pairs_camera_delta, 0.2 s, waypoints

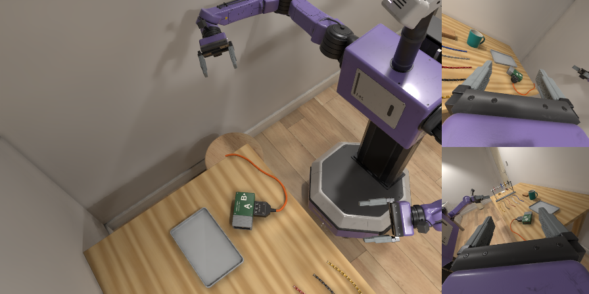R -4 -270 1417, 20 91 -37, -96 26 13, 94. L 420 217 1202, -98 12 16, -11 -99 6, 94. Camera 1447, -12 -48 -87

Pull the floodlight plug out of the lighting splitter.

R: position x=+2 y=+6 z=+0 rotation rx=-0.4 ry=+1.0 rz=+0.7 grip=-26 | L: position x=+0 y=+1 z=+1 rotation rx=-0.4 ry=+0.7 rz=+0.2 grip=-11
